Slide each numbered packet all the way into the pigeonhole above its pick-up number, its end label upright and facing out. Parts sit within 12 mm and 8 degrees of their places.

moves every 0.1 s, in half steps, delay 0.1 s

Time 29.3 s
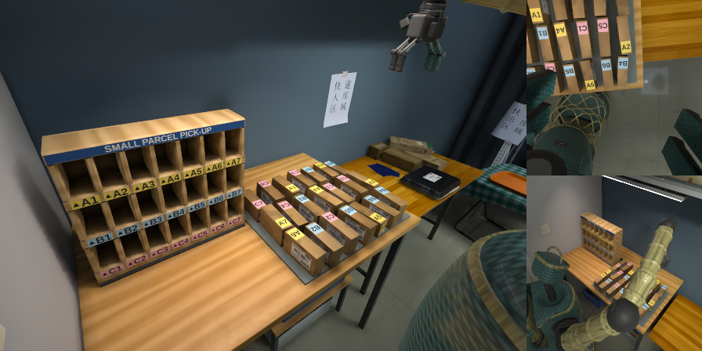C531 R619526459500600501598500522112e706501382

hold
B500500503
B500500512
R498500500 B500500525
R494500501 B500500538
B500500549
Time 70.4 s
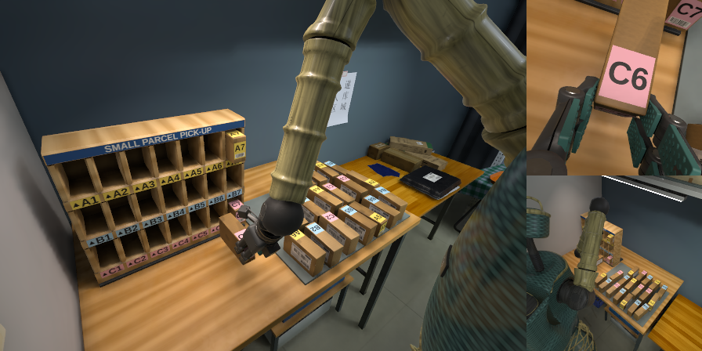C531 R498632372471587540582500558043e549473386

R477498534503500503500
R468498546
R467500550
R465500551
R465500551
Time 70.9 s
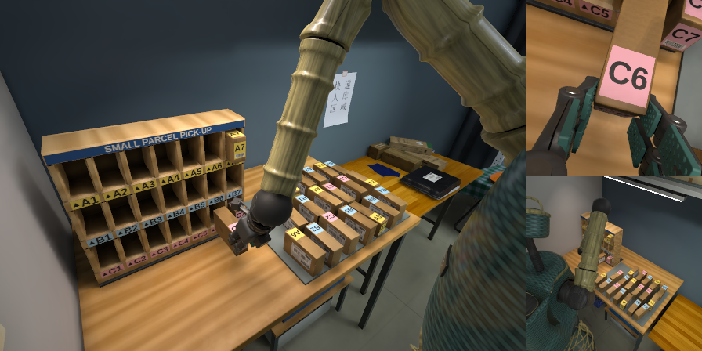C531 R491632382471586541582500558043e550475391

R462498555
R462498555
R463500553
R465502549
R467502543
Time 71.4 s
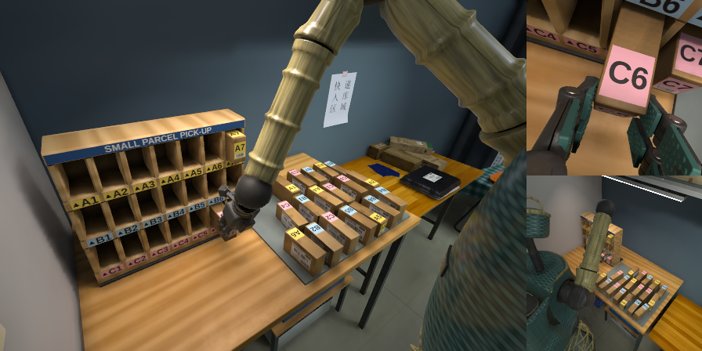C531 R481633397471586541582500558043e551477396

R475504537
R487502521
R494500507
hold
R500498500
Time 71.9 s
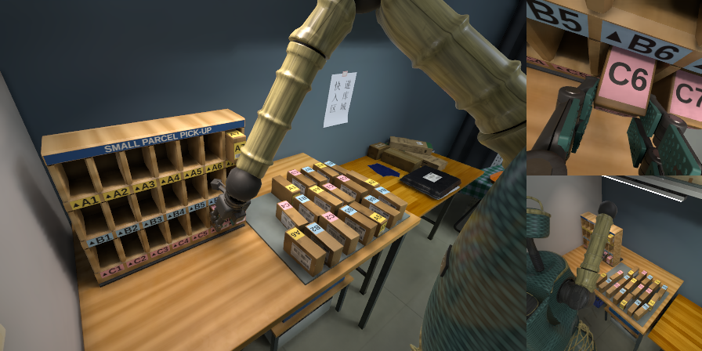C531 R477633403471586541582500558043e550479398

R500500500500500500506
hold
hold
hold
R503500497
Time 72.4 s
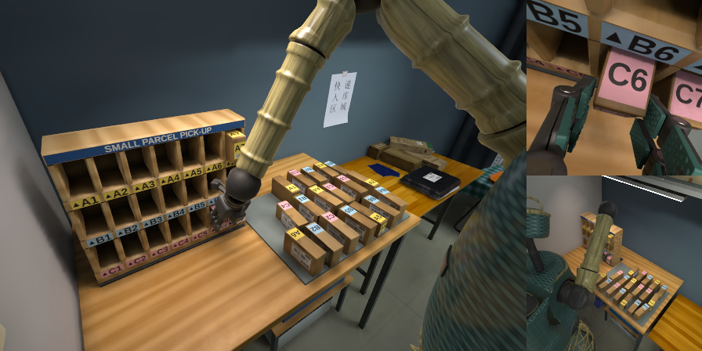C531 R477633403471586541582500558049e550479398

R513498481
R526498461
R539498442
R545498433500498500500e502486482
R540488444493484494500
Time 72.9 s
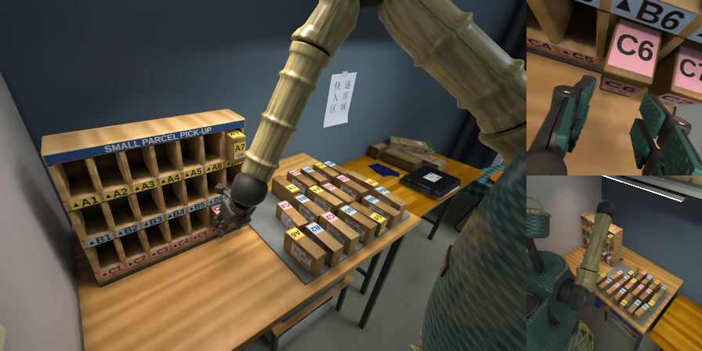C531 R484633392470586541581500558049e550477394

R532476460485472486500
R524470477481466483500e541456508
R520472484482464481500e533454483
R513472489482466481510e536466505
R510474492486466482500e547494561
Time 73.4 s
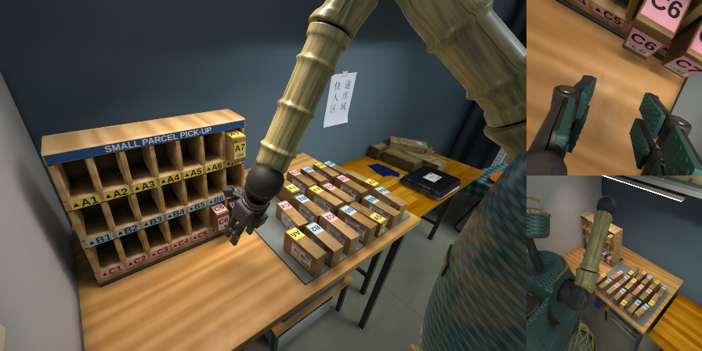C531 R491627385474594522563499578049e559466394

R512476501488464483500
R515478506488464481500
R516472504489456479500
R518470502489450477500e561558622
R522474511493446478500e552556599
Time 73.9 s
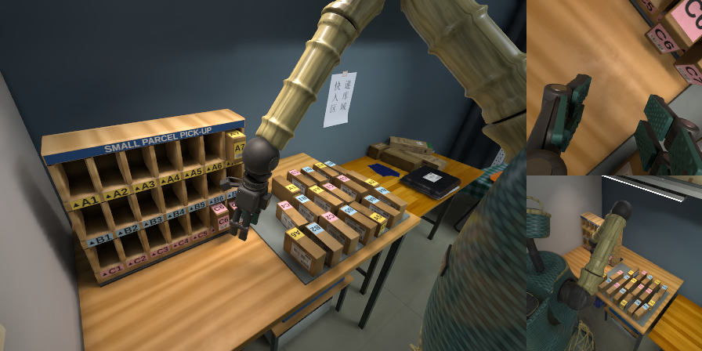C531 R495620385487599505531499595059e575475424

R526480521496444481500e540546571
R525484525499440485500e536536556
R524488527500440490500e534530547
R529494534500440492500e537526544
R529500540500440498500e543524543
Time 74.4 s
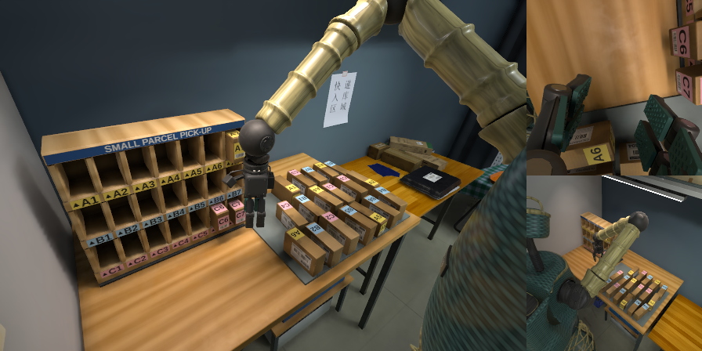C531 R503615392501600500472500596059e586485440

R530504544500442502500e550528547
R530508546497442503500e558532551
R529510550494442507500e565538553
R530514553494440509500e573546555
R530516555492440508500e577554556
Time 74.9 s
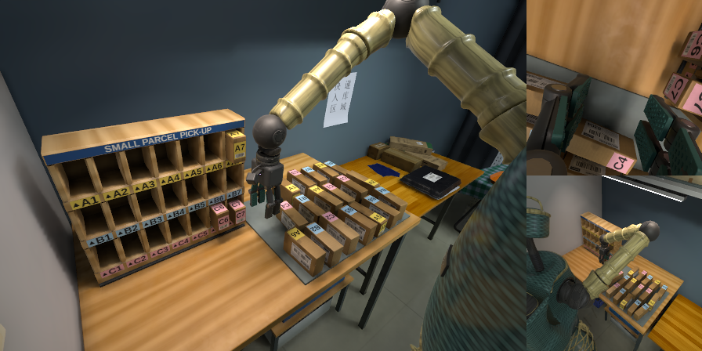C531 R510617404497600497429500571059e603495454

R530516555490442508500e576558551
R528516556488442505500e575562549
R527518558486442505500
R527516560487442503500
R525514559489442502500
